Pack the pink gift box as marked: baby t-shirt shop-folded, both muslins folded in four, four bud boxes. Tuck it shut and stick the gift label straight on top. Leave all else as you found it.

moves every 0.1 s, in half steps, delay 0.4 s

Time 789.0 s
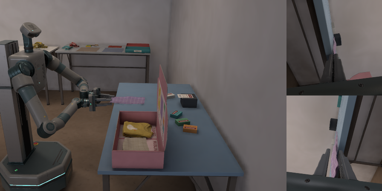C520 R447691717598500518500600500026e348707629 L449692748598500483500400499002e358692840

R498504506500500500497
hold
hold
R497500500
hold
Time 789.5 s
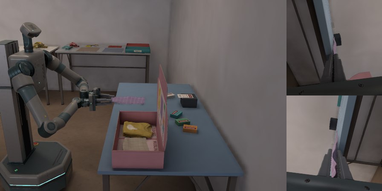C520 R447691719598500517500600500015e349707630 L449692748598500483500400499002e358692840

hold
hold
R500498500500500500488
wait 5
R497498500
hold
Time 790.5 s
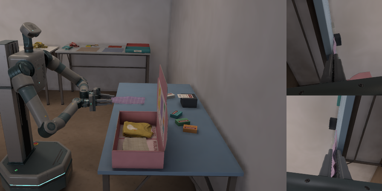C520 R447692719598500517500600500012e349707631 L449692748598500483500400499002e358692840

hold
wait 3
R498494499500500503500 L497494500499500502500
R498488499501500506500 L497486500499500507500
R501476498500500513500 L498474503499500514500e522474507
R503466500500500520500 L498464503500500520500e531462509
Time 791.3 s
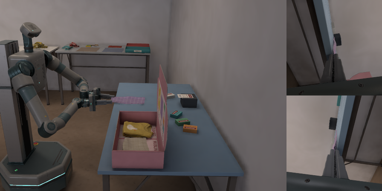C520 R447692720598500517500600500002e349707631 L449692748598500483500400499002e358692840

R504458498501500528500 L498458503499500527500e541452506
R503456500500500533500 L499454502500500533500
R503456500500500536500 L499454502500500536500
R502458501499500537500 L500458500502500537500
R501458498499500537500 L500458500502500537500
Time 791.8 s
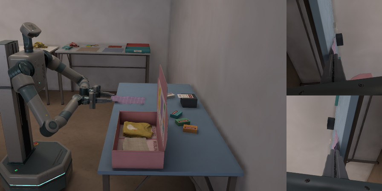C520 R448688719598508517492600500002e352706631 L449688748598508483508400500002e361689841

R501458498499500537500 L500460500502500537500
R501458498499500537500 L500458500499500537500
R503456500499500537500 L500456500499500537500
R503456500500500536500 L501454498499500537500
R503454500500500536500 L501454498502500537500
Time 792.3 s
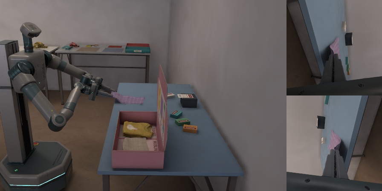C520 R449680719593532517467595500002e365697634 L449680748593532483532405500002e370678841

R503454500500500536500 L501454498502500537500
R503452500499500537500 L500452500500500536500
R503456500500500536500 L500454500499500534500
R500460500501500531500e547432521 L500458500500500530500e528442484
R500468500500500523500e536438505 L498468499500502523500
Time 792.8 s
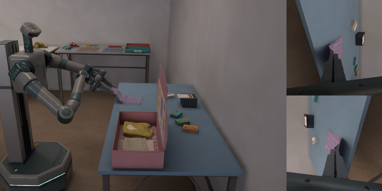C520 R450671719582555517444583500002e378685640 L450671748582555483556417500002e380665839

R500476500501500516500e526448495 L498476499501500516500
R498486499e515468494 L498486499
L498492499499500504500
hold
hold
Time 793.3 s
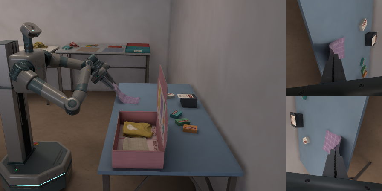C520 R450663719568571518427569500002e388672646 L450663749568571483572431500002e387652835

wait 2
R498494499e499496502 L498494499e500496500
R498484499e499488502 L498484499e500486500
R498472499e499476502 L497472500e501476498
R497460500e500462500 L497460500e500464500
R497450500e502452501 L497450500e501454498
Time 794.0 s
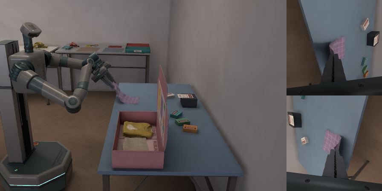C520 R450662719566573518426567500002e390668645 L450662748566573482574433500002e388650834

R497440500e503444502 L498440499e502446497
R498436499e503442502 L498436499e502444497
R498438499e503444502 L498438499e502444497
R498446499e502448501 L497446500e501450498
R497452500e499454502 L497450500e500454500
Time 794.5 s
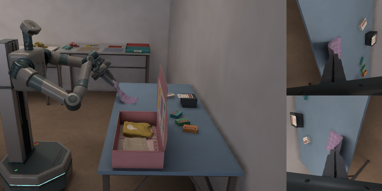C520 R451657719566573518426567500002e390662645 L451657748566573482574433500002e388644834

R497450500e499452502 L497450500e498454499
R497446500e499448502 L498446499e500450497
R497442500e500444500 L498442499e501446498
R498444499e500446500 L497444498e501446498
R498446499e500448500 L496446499e500448500
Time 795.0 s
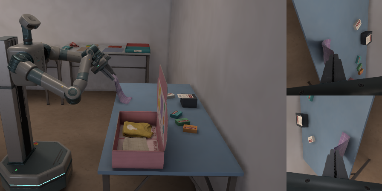C520 R451645719566573518426567500002e391651645 L451645748566573482574433500002e389633834

R498448499e500450500 L497448500e500450500
R497448498e500450500 L497448500e500452500
R496448499e500452500 L497448500e500452497
R497448500e499452502 L498448499e500452497
R497446500e499448502 L498446499e500450497
